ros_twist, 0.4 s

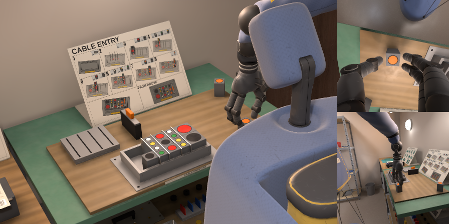R 635 -257 968, 0 4 -100, -19 98 4, 50, tips 0 -37 177, 15 35 178, -15 35 178. Camera -682 598 1972, 78 -34 -53, -44 -90 -7

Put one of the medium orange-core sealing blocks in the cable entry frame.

twist: {linear: {x: 0.000, y: 0.002, z: -0.016}, angular: {x: 0.00, y: 0.00, z: 0.00}}
gripper: {position: 0.050}
thumb: {thumb_x: 0.000, thumb_y: 0.000, thumb_z: 0.000}
index: {index_x: 0.000, index_y: 0.000, index_z: 0.000}
middle: {middle_x: 0.000, middle_y: 0.000, middle_z: 0.000}
